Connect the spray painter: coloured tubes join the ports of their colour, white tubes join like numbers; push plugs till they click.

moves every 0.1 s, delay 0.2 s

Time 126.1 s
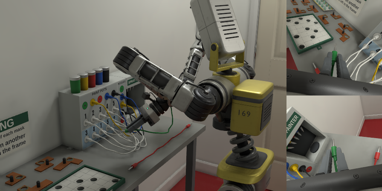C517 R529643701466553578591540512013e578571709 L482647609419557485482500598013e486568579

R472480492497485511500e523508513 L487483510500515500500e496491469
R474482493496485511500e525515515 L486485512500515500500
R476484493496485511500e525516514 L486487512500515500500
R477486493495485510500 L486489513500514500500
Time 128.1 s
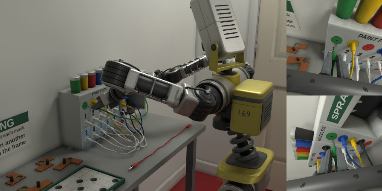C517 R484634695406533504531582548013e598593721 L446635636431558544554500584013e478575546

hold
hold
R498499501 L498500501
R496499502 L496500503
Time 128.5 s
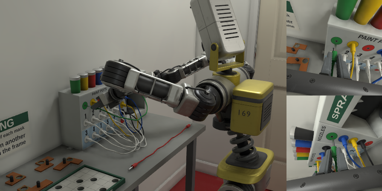C517 R484634695406533504531582548013e598593721 L446635636431557544554500584013e478575546

R494499503 L494500505
R492500505 L493500505
R490500507 L491500506
R488500508500501500500 L488500507
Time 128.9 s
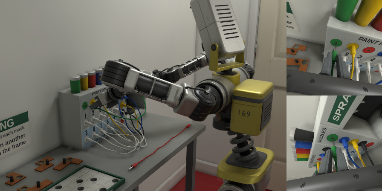C517 R481633697406533504531582548013e597593721 L443635638431558544554500584013e477575547

R488500511501502501500 L487500507500500501500
R489500513501503501500 L486499507501499502500
R487500516501503501500 L484498507
R487499517501504501500 L483497507501498502500
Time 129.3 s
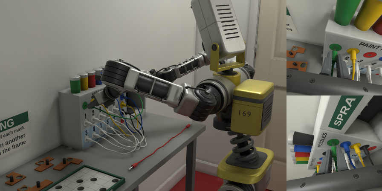C517 R478634699406533504531582548013e593593720 L440635640431557544554500584013e477576550

R485499519 L481498508
R483499520502505501500 L479498509
R482499521 L479498509
R483499521 L480498508
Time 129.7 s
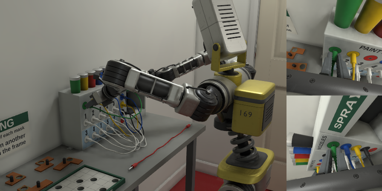C517 R476634700406534504531582548013e592593720 L438635642431558543553500585013e477576551

R485499520 L481497507
L481497507502498504500
hold
hold
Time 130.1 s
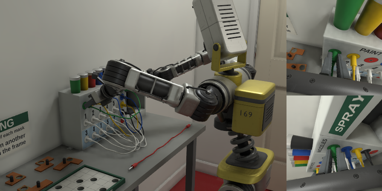C517 R475634701406534504531582548012e591592720 L438635642432559543553500584013e477576552

R494500509501503501500 L491499503501499502500
R500500501500501500500 L499499500500500501500e498506493
R501500500500500500500 L501500499500500500500
R501500500500500500512 L501500499500500500511
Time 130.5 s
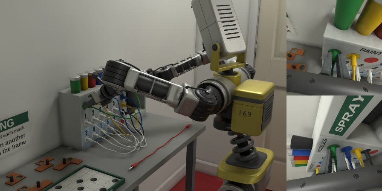C517 R475634701406534504531582549012e592592720 L438635642431559543554500584013e476577551

R500500500
hold
hold
R502499500 L501499499
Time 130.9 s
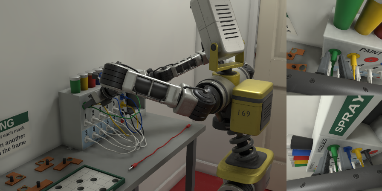C517 R475634701406534504531582549024e592592720 L438635642431559543554500584024e476578550

R508497498500501500500 L506495496
R516494496 L513490492501499500500
R526490493501503500500e520490501 L520486487501496501500
R532487491502506499500 L525485484500494501500
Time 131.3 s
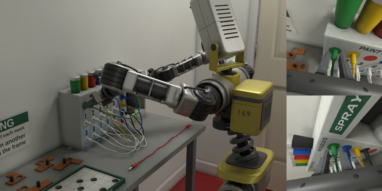C517 R479632700406534504532582548024e595591720 L441633640431558543553500585024e477577548

R535488489503510498500 L528487482500491500500
R537493490504513497500 L529492480500489500500
R536501493506515495500 L528499480500487500500
R534507497507516493500 L525506481500485500500
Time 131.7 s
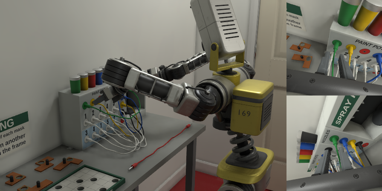C517 R495628695409536521542578546024e603587720 L454627631425557533540500591024e479573546

R530512499507516492500 L522511483500485500500
R528514502507516492500 L519514484500485500500
R527516503507516491500 L517516485499485500500e501500526
R526517503506516490500e472493494 L516516486499485500500
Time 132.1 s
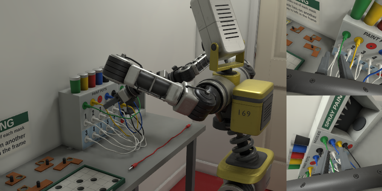C517 R508633695421542545560568542024e600585720 L463632624420557516519499598024e479572554

R525518504506516489500e469493493 L515516487500485500500
R524517505505516489500 L515516487500485500500
R524517505504516489500 L514517487500485500500
R524516505504516489495 L514516487500485500496e502507524
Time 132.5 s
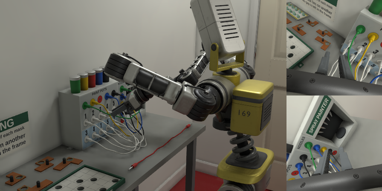C517 R518639697438548563576556533024e588583717 L469638619418557500500500600024e479574565

R525516504503515489500 L514516486500485500500e506501525
R525516504502515489500 L514516487500485500500e508498525
R525516505502516489500 L514517487500484499500e509499524
R525517505501516489500e483505493 L514517486500484499500e509500522
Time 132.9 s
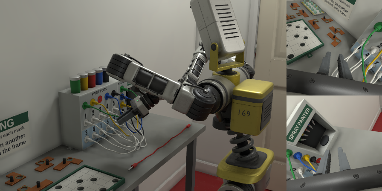C517 R528646699462553576590541516019e579585715 L475645613420557482478500598020e480575575

R526517504500516489500e483496491 L514517486500484500500e508501521
R526515504500516489500e484493490 L514516486500485500500e508503519
R526515503499516489500e487496492 L514517487500485500500e505507516
R526517503498516489500e489498493 L515518486500484499500e504509515
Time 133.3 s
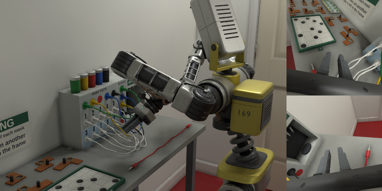C517 R541654701493556583597524492019e571585711 L481653606427557462454500589020e484576584

R526518503498516489500e493504497 L514518487500484499500e505508515
R525518503498516490500e497512501 L513519487500484500500e502511512
R523520503497517491500e500517504 L512522489500484500500e499518509
R520523503497517492500e500517505 L511524490500483500500
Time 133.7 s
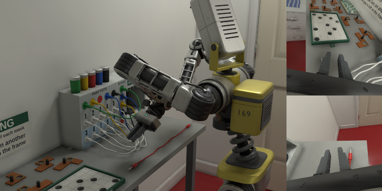C517 R550660702518557580595510471019e568587710 L487660602436557448436500577020e486580591

R515526502497516494500 L508526493500484500500
R511526501498514497500 L505527496500486500500
R506523501499509499500 L502524498500491499500
R502518500499504499500 L501518499500495499500
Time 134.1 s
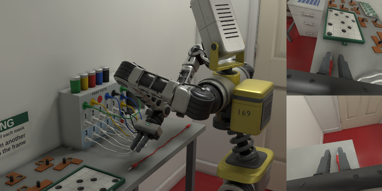C517 R557671703541557571586501449019e567595711 L490671598450557435420500560020e485590594

R500510500 L501510500
R499503500500500500500 L500503500
hold
hold
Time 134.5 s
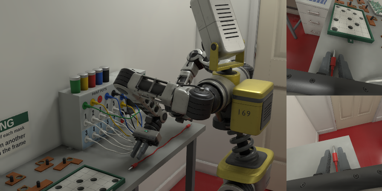C517 R558676703544557569584500446019e566599711 L490676598454557432418500557020e484594594

R498508501 L498508501501498500500
R497516502500499501500 L497515502501496500500
R498519502 L497519502500497500500
R500517501 L499518501
R501513500 L500513500
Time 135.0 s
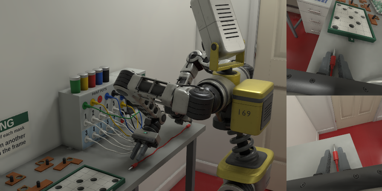C517 R557681704543557569585500447019e565602710 L489681599456558431416500554020e484598595

R500508499 L500507500
hold
hold
R500500500500500500481 L500500500500500500481
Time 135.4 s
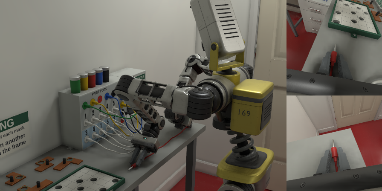C517 R557685704543557569585500447019e564605709 L489684599456557431416500554020e485601596

hold
hold
hold
hold
